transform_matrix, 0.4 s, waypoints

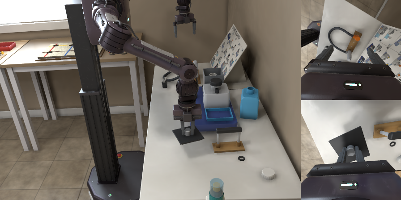R 400 -467 116, 0 0 -100, 100 0 0, 26. L 422 371 269, 1 0 -100, 94 34 1, 110. Base. Camera 375 -1536 872, -10 87 -49, 99 6 -8
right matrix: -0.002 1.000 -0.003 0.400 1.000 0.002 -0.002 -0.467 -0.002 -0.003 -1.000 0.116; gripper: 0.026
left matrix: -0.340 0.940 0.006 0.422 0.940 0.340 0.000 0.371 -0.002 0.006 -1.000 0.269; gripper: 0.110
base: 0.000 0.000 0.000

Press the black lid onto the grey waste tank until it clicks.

right matrix: 0.088 0.996 0.004 0.442 0.996 -0.088 -0.002 -0.336 -0.001 0.004 -1.000 0.164; gripper: 0.016
left matrix: -0.340 0.940 0.007 0.422 0.940 0.340 0.000 0.371 -0.002 0.007 -1.000 0.269
